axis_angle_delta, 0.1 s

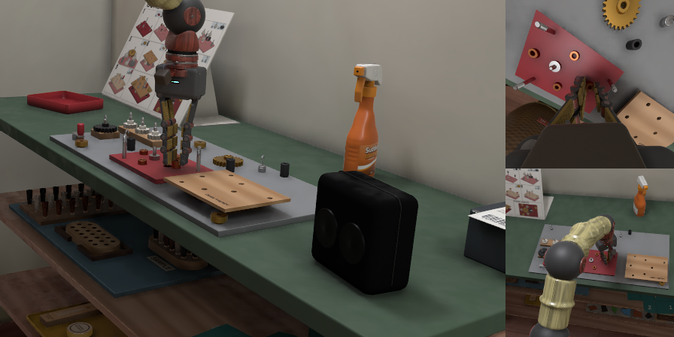R 608 13 55, -1 0 -100, 71 -70 0, 16. Base. Camera 68 -1362 435, 44 86 -26, 89 -44 7

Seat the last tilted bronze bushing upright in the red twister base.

position: -0.3 0.8 0.7; rotation: 0.51 -0.85 -0.09 0.1; gripper: 0.8
base: 0.0 0.0 0.0
